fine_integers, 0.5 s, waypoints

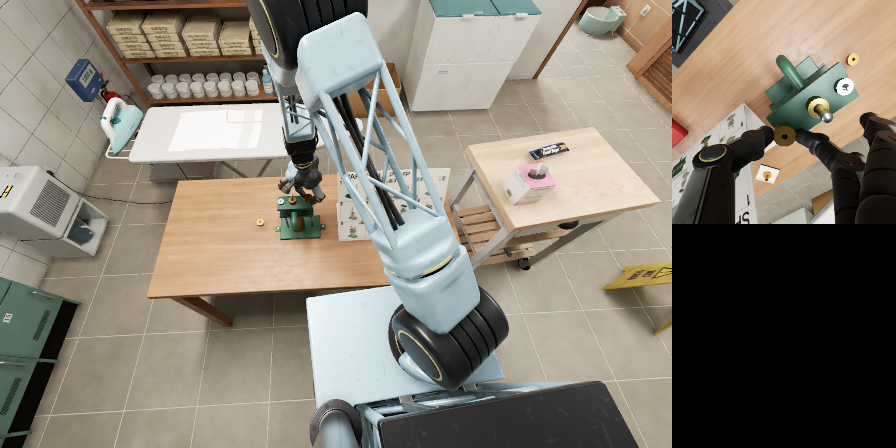R 607 207 1037, 1 0 -100, 73 69 0, 26, tips 0 -25 175, 30 105 171, 0 24 178, -30 104 172. Base. Camera 5 194 1880, 49 -7 -87, -15 -99 0
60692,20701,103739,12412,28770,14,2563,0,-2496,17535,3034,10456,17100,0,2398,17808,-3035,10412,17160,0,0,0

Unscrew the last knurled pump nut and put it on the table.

60652,20715,103706,21275,23081,-31,3359,0,-3003,17541,3034,10813,16874,0,2742,17753,-3034,10785,16951,-20,1,-1
